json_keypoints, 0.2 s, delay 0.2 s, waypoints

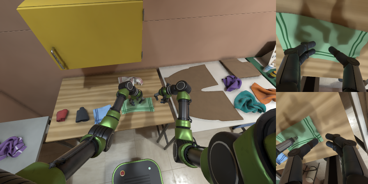R 548 -247 884, 13 16 -98, -41 -89 -20, 19, tips 0 -18 145, 12 17 146, -12 18 147. L 588 -76 817, 0 0 -100, 3 -100 0, 34, tips 0 26 146, 12 -25 147, -12 -25 147. Base. Head -9 54. Camera 106 -12 1654, 57 -9 -82, -15 -99 0
{"right": {"points": [532.6, -265.6, 1001.9, 556.2, -229.7, 888.2, 540.4, -264.0, 880.6], "thumb": [0.0, -18.1, 145.3], "index": [11.5, 17.5, 146.2], "middle": [-11.5, 17.6, 146.6]}, "left": {"points": [588.3, -75.6, 936.8, 588.8, -102.6, 816.8, 587.0, -48.7, 816.8], "thumb": [0.0, 26.2, 145.7], "index": [11.5, -24.8, 146.7], "middle": [-11.5, -24.7, 146.6]}, "base": [0.0, 0.0, 0.000], "head": [-0.152, 0.951]}

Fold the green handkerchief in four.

{"right": {"points": [532.1, -265.4, 1001.6, 556.2, -228.9, 888.0, 539.9, -264.1, 880.2], "thumb": [0.0, -18.5, 146.0], "index": [11.5, 18.1, 146.8], "middle": [-11.5, 17.9, 146.6]}, "left": {"points": [588.8, -73.7, 919.3, 589.4, -100.6, 799.3, 587.5, -47.0, 799.3], "thumb": [0.0, 26.5, 145.6], "index": [11.5, -25.2, 146.8], "middle": [-11.5, -24.3, 146.5]}, "base": [0.0, 0.3, 0.000], "head": [-0.152, 0.949]}
